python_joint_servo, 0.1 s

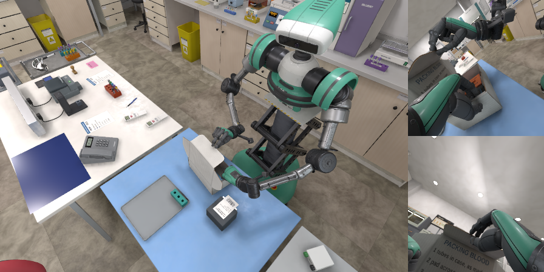R joints 30 28 -65 100 -97 -57 121, 533 6 229, 96 25 -14, 15 0 99, 3, tips 14 39 125, 24 56 126, 5 57 125, -10 43 56, -22 42 51. L joints 42 28 -34 70 96 -76 -82, 520 103 69, 0 -34 -94, 1 94 -34, 5, tips 14 -33 124, 24 -53 125, 5 -53 124, -10 -43 56, -22 -42 51. Torso joints 243. Base. Camera 949 535 1070, -36 -55 -75, -82 57 -2
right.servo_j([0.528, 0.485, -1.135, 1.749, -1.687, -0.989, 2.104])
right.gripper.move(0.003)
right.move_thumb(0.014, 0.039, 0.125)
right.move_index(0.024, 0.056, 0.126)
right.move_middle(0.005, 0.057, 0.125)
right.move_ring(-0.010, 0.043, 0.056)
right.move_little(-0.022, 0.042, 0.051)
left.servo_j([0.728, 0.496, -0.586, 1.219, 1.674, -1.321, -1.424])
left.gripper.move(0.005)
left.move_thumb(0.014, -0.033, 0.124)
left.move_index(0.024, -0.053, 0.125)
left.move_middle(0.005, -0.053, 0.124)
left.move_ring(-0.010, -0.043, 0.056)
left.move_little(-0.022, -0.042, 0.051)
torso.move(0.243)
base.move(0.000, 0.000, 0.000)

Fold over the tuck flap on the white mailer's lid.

right.servo_j([0.437, 0.594, -1.056, 1.985, -1.461, -0.913, 1.909])
right.gripper.move(0.015)
right.move_thumb(0.014, 0.031, 0.125)
right.move_index(0.024, 0.064, 0.126)
right.move_middle(0.005, 0.065, 0.125)
right.move_ring(-0.010, 0.041, 0.059)
right.move_little(-0.022, 0.041, 0.052)
left.servo_j([0.729, 0.496, -0.586, 1.217, 1.675, -1.322, -1.425])
left.gripper.move(0.000)
left.move_thumb(0.014, -0.048, 0.119)
left.move_index(0.022, -0.045, 0.122)
left.move_middle(0.005, -0.046, 0.120)
base.move(0.000, 0.000, -0.001)
